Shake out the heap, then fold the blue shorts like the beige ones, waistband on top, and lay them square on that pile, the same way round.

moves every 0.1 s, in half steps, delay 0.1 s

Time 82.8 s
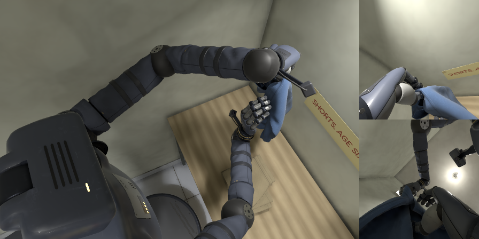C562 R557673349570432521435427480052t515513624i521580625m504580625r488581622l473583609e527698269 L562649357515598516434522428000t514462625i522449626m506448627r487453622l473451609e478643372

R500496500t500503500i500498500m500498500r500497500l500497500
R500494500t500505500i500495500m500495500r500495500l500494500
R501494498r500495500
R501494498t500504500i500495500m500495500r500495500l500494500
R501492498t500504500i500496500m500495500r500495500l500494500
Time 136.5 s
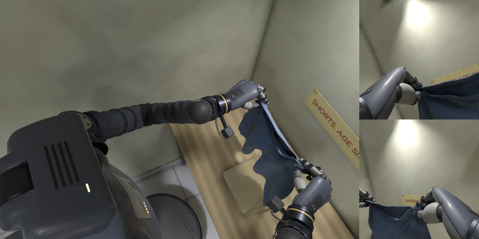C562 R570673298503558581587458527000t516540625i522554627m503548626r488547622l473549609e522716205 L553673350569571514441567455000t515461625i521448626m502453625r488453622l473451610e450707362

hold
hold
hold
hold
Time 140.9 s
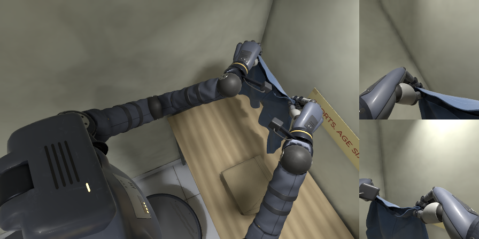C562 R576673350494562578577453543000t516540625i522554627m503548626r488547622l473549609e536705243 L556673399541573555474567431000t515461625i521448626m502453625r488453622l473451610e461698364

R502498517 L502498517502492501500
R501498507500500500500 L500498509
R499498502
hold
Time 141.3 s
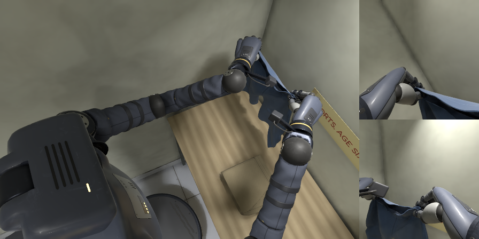C562 R577673354493563578576453544000t516540625i522554627m503548626r488547622l473549609e538702244 L556673404537573558478567430000t515461625i521448626m502453625r488453622l473451610e463696364

hold
hold
hold
L500500500
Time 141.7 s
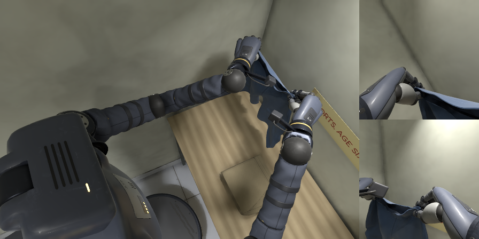C562 R577673354493563578576453544000t516540625i522554627m503548626r488547622l473549609e538702244 L556673404537573558478568430000t515461625i521448626m502453625r488453622l473451610e463696365

R501500498 L501500498
L501500498
hold
hold
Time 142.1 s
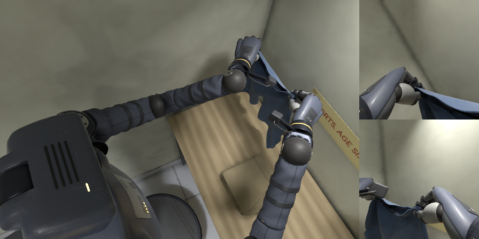C562 R577673354493563578576453544000t516540625i522554627m503548626r488547622l473549609e538702244 L556673404537573558478568430000t515461625i521448626m502453625r488453622l473451610e463696364

R500502500 L500502500
R498512499e500512500 L498512499e499508506
R498530499e500530500 L498530499e499526506
R500544500e501542498 L499544502e499540502
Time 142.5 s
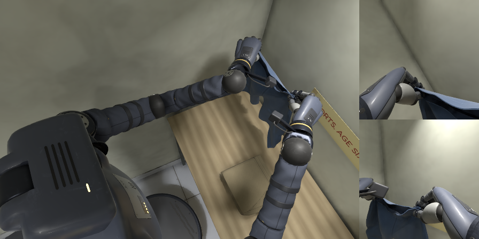C562 R577674354493562578576453544000t516540625i522554627m503548626r488547622l473549609e538703244 L556674404537573558478568430000t515461625i521448626m502453625r488453622l473451610e463697365

R502552501e497546496 L501554503e499548497
R500548500e498544499 L500548500e499544497
R498544499e498542499 L498542499e500540500
R498536499e500538500 L498534499500500500500e502538501
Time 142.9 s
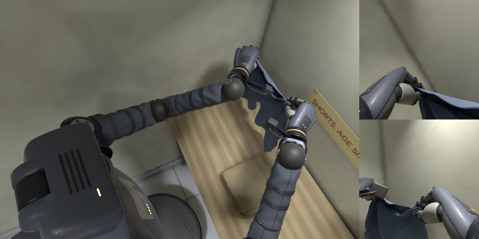C562 R577685354493563578576453544000t516540625i522554627m503548626r488547622l473549609e538712244 L557685404537573558477567430000t515461625i521448626m502453625r488453622l473451610e462706365

R498536499e502538501 L498536499e502538501
R500538500e502540501 L500538500e502540501
R501538498e502540501 L500538500e502540501
R501528498e505536503 L500528500e506534501
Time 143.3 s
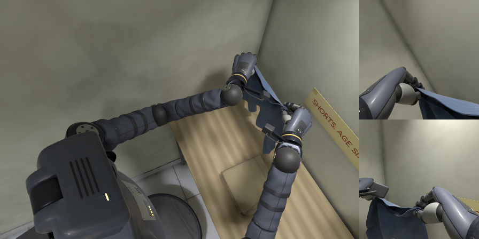C562 R577693354493563578576453544000t516540625i522554627m503548626r488547622l473549609e538721244 L556693404537573558477567430000t515461625i521448626m502453625r488453622l473451610e462715365

hold
R498500499 L498500499
hold
hold
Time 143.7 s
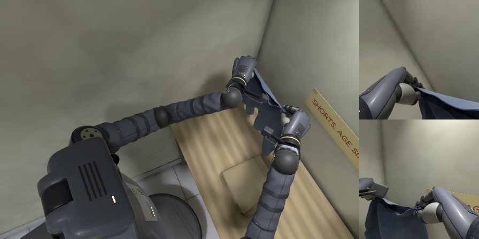C562 R577697354493562578576453544000t516540625i522554627m503548626r488547622l473549609e538725244 L557696404537573558477567430000t515461625i521448626m502453625r488453622l473451610e463719365

hold
hold
hold
hold
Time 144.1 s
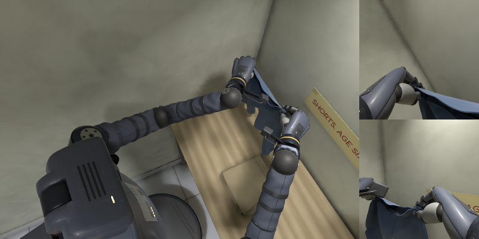C562 R577697354493563578576453544000t516540625i522554627m503548626r488547622l473549609e538726244 L556697404537573558477567430000t515461625i521448626m502453625r488453622l473451610e463719365

hold
hold
hold
hold
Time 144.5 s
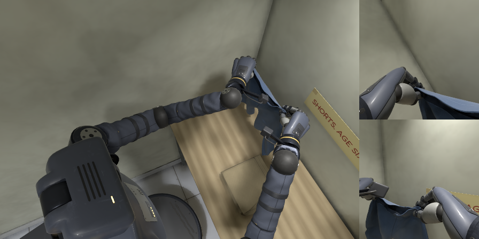C562 R577697354493563578576453544000t516540625i522554627m503548626r488547622l473549609e538726244 L556697404537573558477567430000t515461625i521448626m502453625r488453622l473451610e463719365

hold
hold
R495506497498500499500 L494506499501506498500
R491514495497502501500 L488516496502512496500
R483524493496504500500 L482526495503508495500
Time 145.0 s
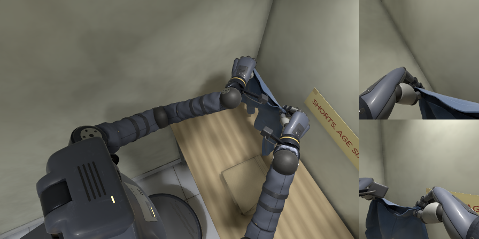C562 R577698354494563578576453544000t516540625i522554627m503548626r488547622l473549609e538726244 L556697404538573557476568430000t515461625i521448626m502453625r488453622l473451610e462720365

R476530494495506502500 L477532492500500496500
R472538489493508501500 L474540489499494497500
R470540488491508500500e483522484 L471544487499492497500
R468544487491508500500e493516476 L469546486499494497500
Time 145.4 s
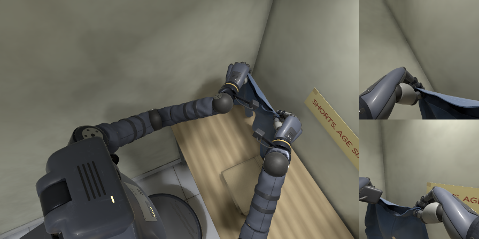C562 R572704352496566575578455543000t516540625i522554627m503548626r488547622l473549609e534730243 L552704402541571557477569431000t515461625i521448626m502453625r488453622l473451610e455726365

R466544487493506501500e487518477 L467544485499494497500
R465542486e477524479 L466544487
R465542486497500501500e471526478 L465544486501496498500
R465542486e469528477 L465542486502496496500
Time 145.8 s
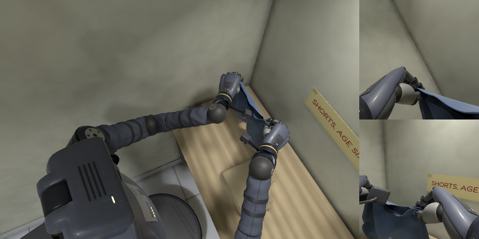C562 R565713350499569572580457542000t516540625i522554627m503548626r488547622l473549609e530735238 L545714399540571558481569430000t515461625i521448626m502453625r488453622l473451610e448732362

R463542485e468528476 L463542485
R463542485e466526475 L463542485501496498500
R463540485500500500500e464524474 L463540485
R461540484e464524474 L461540484501496498500
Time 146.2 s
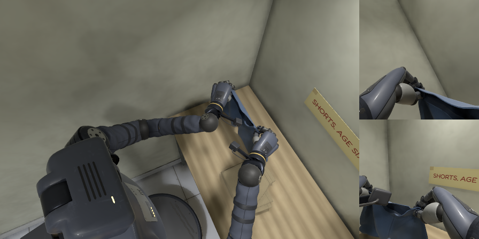C562 R558722346499570572580458542000t516540625i522554627m503548626r488547622l473549609e523741233 L537723396540569560484570430000t515461625i521448626m502453625r488453622l473451610e439738360

R461540484e464524474 L461540484501496498500
R461540484e461522475 L461540484501496498500
R461538484e460520474 L461538484
R459538483e460518474 L459540483503496499500
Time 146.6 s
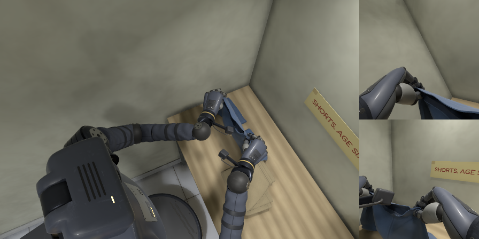C562 R549731343499570572580458542000t516540625i522554627m503548626r488547622l473549609e515746228 L529731392540568561487570430000t515461625i521448626m502453625r488453622l473451610e430742358

R459538483e460518474 L459538483
R461540484e458516473 L461538484503496499500
R461538484e457514475 L461538484
R459538483e455512474 L461538484503496499500
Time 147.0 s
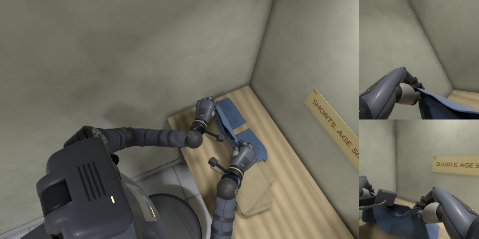C562 R541739339499570572580458542000t516540625i522554627m503548626r488547622l473549609e506749222 L520739389539567563489572431000t515461625i521448626m502453625r488453622l473451610e421744355

R459538483e455510474 L459538483
R459536483e454510475 L459538483503498499500
R459536483e452508474 L459538483504498500500
R458536485e451506476 L459536483504496500500
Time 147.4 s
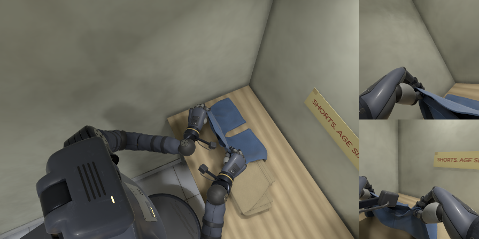C562 R532748336499570572580458542000t516540625i522554627m503548626r488547622l473549609e496752217 L512748385538565565491573432000t515461625i521448626m502453625r488453622l473451610e412746353

R459538483e451504476 L459536483
R459538483e450502475 L459538483502498501500
R458536482e449500477 L458536485504498502500
R457534484e449498477 L457534484504498500500
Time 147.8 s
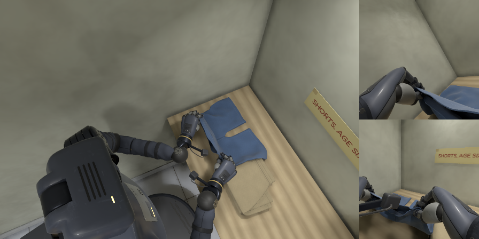C562 R523756332499570572580458542000t516540625i522554627m503548626r488547622l473549609e486753211 L503755381537564567492574434000t515461625i521448626m502453625r488453622l473451610e404746350

R458534482e448496479 L458534482504498500500
R458532482e445494480 L458534482504498500500
R456532481e444492481 L456534481504500502500
R456530481e444490481 L456532481504500502500
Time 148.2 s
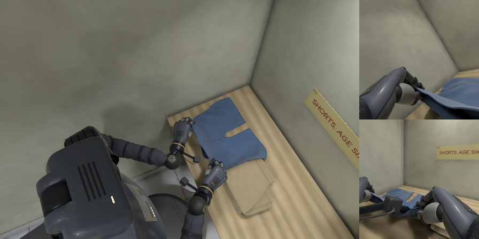C562 R514763329499570572580458542000t516540625i522554627m503548626r488547622l473549609e474752207 L494763378536562570493577436000t515461625i521448626m502453625r488453622l473451610e396745348

R455530483e441486482 L455530483506500501500
R453530482e441484484 L453528482
R454528480e438482485 L453528482504500500500
R454526480e436480488 L454528480504502500500
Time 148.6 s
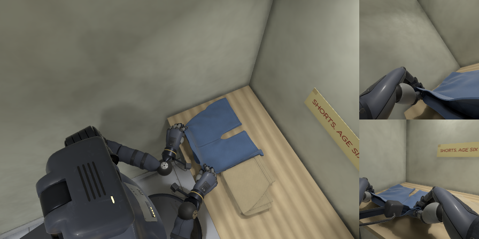C562 R504769325499570572580458542000t516540625i522554627m503548626r488547622l473549609e462749203 L484769374536560572492579439000t515461625i521448626m502453625r488453622l473451610e389743346

R454526480e437476491 L453526482505502503500
R456524481e440474493 L457522484505502503500
R463520485e446476496 L461520484504504500500
R473514488e459480501 L471516487504504500500
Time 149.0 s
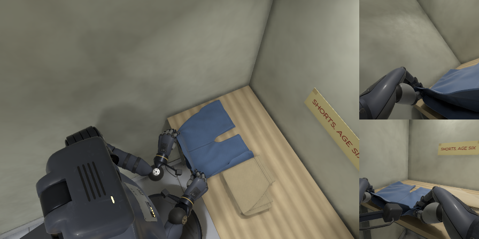C562 R495775321499570572580458542000t516540625i522554627m503548626r488547622l473549609e448744201 L474775370537557573490581442000t515461625i521448626m502453625r488453622l473451610e382741345

R480510491e470486500 L481510492504504500500
Re485492499 L490506497
hold
R500500500
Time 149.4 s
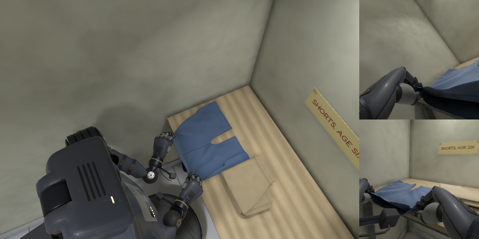C562 R490777319499570572580458542000t516540625i522554627m503548626r487548622l473549609e441741201 L470777368539555574488582445000t515461625i521448626m502453625r488453622l473451610e379739345

hold
hold
Le493502487
Le485504469
Le481506456
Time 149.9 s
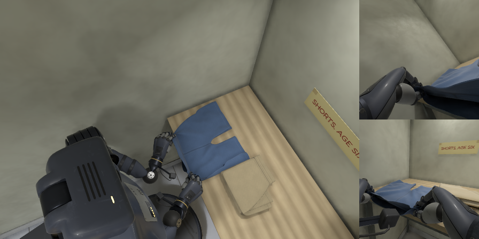C562 R490777319499570572580458542000t516540625i522554627m503548626r487548622l473549609e441741201 L470777368539555574488582444000t515461625i521448626m502453625r488453622l473451610e379740344

Le483504459
hold
hold
hold
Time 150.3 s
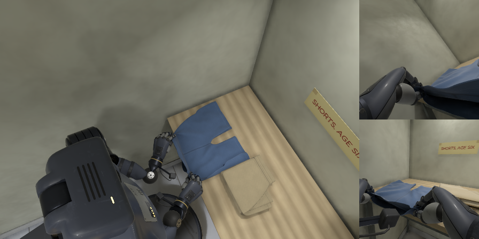C562 R490777319499570572580458542000t516540625i522554627m503548626r487548622l473549609e441741201 L470777368539555574488582444000t515461625i521448626m502453625r488453622l473451610e376740337

Rt503537481m502489494l500501500
Rt502524488i498487494m501497496r499505500l499506501
Rt500502497i499503499m501509499r500512500l498515501
Rt499487499i499511499m501517499r500516500l499521501
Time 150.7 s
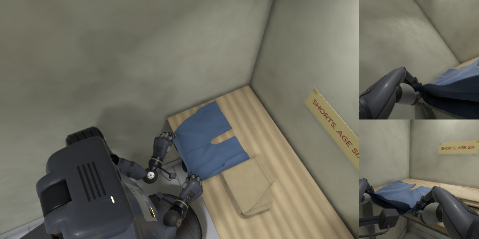C562 R490777319499570572580458542000t516540625i522555627m503550626r487550622l472552610e441741201 L470777368539555574488582444000t515461625i521448626m502453625r488453622l473451610e376740337

Rt499484500i499515500m501513500r500516500l501515499 L500500500
Rt499483501i500513499m501514500r500511500
Rt499493500i500505499m501506500l501503499
Rt500499500i500500499m500503500
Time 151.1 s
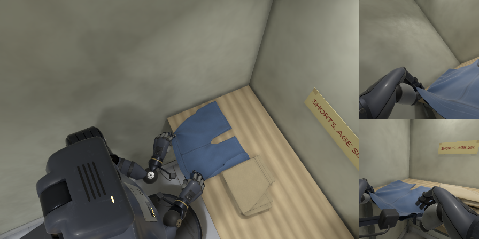C562 R490777319499570572580458542028t515525624i521569626m504567625r487567622l472569609e441741201 L470777368539555574488582444000t515461625i521448626m502453625r488453622l473451610e376740337

Rl500501500
hold
Rt500501500
hold
R497498496
R486496488
R475492480
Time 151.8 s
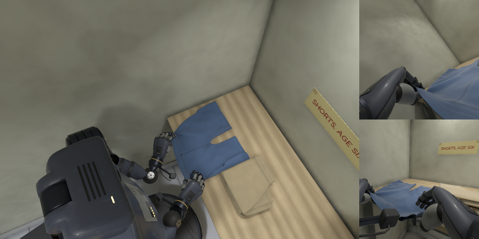C562 R490777318499570572580458542028t515526624i521568625m504568625r487569622l472570609e441741201 L470777368539555574488582444000t515461625i521448626m502453625r488453622l473451610e376740337

R466484470
R470476468498498499500
R491466475490490497500e562512440
R514458482481482497500e641544432
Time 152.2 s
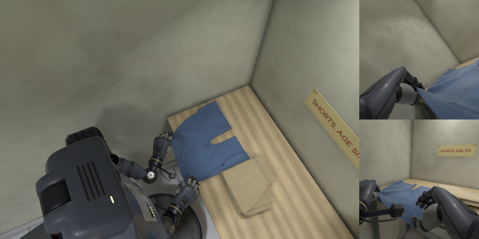C562 R483773312499571571580458544027t515526624i521568625m504568625r487569622l472570609e435735196 L469777368539555574488582444000t515461625i521448626m502453625r488453622l473451610e376740337

R529452484477478497500e669548452
R530448487475478496500e656536479
R530448491475476496500e641528503
R530452495475476496500e626522522
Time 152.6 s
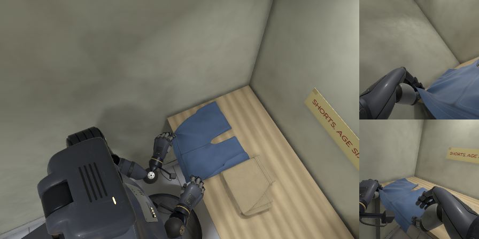C562 R489763309491582557570464562027t515526624i521568625m504568625r487569622l472570609e465744186 L470777368539555574488582445000t515461625i521448626m502453625r488453622l473451610e376741337

R531462501476476494500e614518536
R531472505476476494500e603512549
R527484512475478496500e592508556
R526492519475478496500e582504562
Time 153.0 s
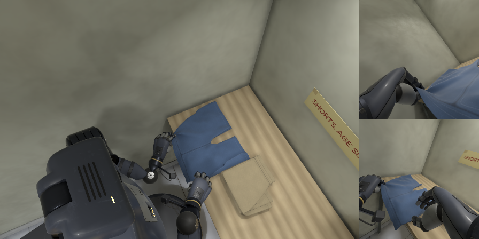C562 R495756308486591540557474578027t515526624i521568625m504568625r487569622l472570609e490747193 L470777368539555574488582444000t515461625i521448626m502453625r488453622l473451610e376741337

R525498525475478496500e575502567
R526500528475478496500
R529500531478478495500
R529500534478476495500
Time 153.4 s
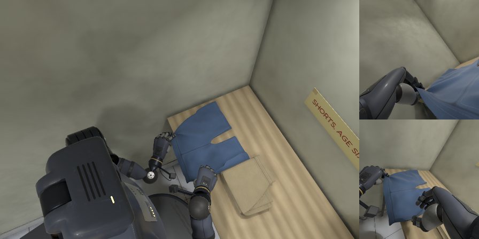C562 R500756313485597520542488590027t515526624i521568625m504568625r487569622l472570609e506748207 L470777368539555574488582444000t515461625i521448626m502453625r488453622l473451610e376740337

R531502535475478496500
R534502539475478496500
R536502539478478495500
R536504539478478495500
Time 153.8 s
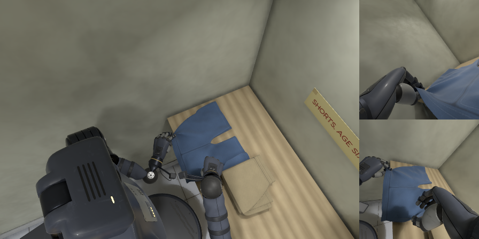C562 R508756320487599500526504596027t515526624i521568625m504568625r487569622l472570609e518744223 L470777368539555574488582444000t515461625i521448626m502453625r488453622l473451610e376740337

R537506540478478495500
R539506541476478494500
R542506541476478494500
R543506539478478495500
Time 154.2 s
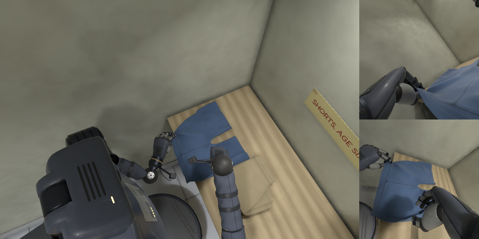C562 R516758328492598480510520597027t515526624i521568625m504568625r487569622l472570609e527737239 L470777368539555574488582444000t515461625i521448626m502453625r488453622l473451610e376740337

R545508535478478495500
R547510534478478495500
R552520535478478495500
R555532534478478495500
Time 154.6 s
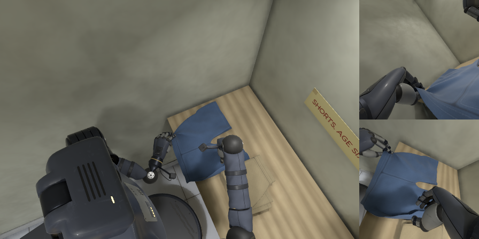C562 R526760335500593463495537593027t515526624i521568625m504568625r487569622l472570609e532728253 L470777368539555574488582444000t515461625i521448626m502453625r488453622l473451610e376740337

R555540529480480496500
R549540524484484496500
R539534516488488496500
R527522512493492496500e501474528
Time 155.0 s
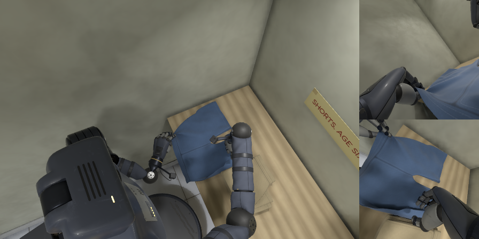C562 R537768340508586450484550585027t515526624i521568625m504568625r487569622l472570609e532720265 L470777368539555574488582444000t515461625i521448626m502453625r488453622l473451610e376740337

R513510505496496498500
hold
hold
R501500498
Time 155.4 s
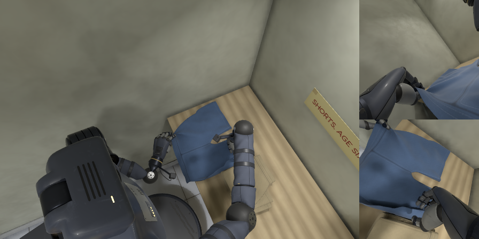C562 R540770341511585448482553583027t515526624i521568625m504568625r487569622l472570609e532716269 L470777368539555574488582444000t515461625i521448626m502453625r488453622l473451610e376740337

R500502500
R497504501
R495506502e504496500
R492510502e506494501
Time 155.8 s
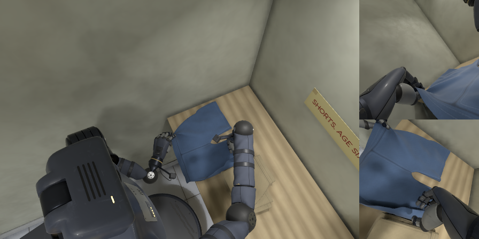C562 R540770341511585448482553583027t515526624i521568625m504568625r487569622l472570609e532717269 L470777368539555574488582444000t515461625i521448626m502453625r488453622l473451610e376740337

R490514502e504496500
R487516500e501498498
R488516498e502500496
R488516496e503502495
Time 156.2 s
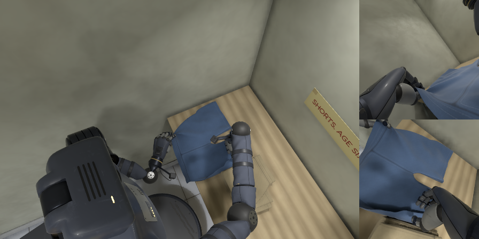C562 R538773342511585448482553583027t515526624i521568625m504568625r487569622l472570609e533716269 L470777368539555574488582444000t515461625i521448626m502453625r488453622l473451610e376740337

R490516493500500500500e506502494
R494516490
R496514486
R498510483
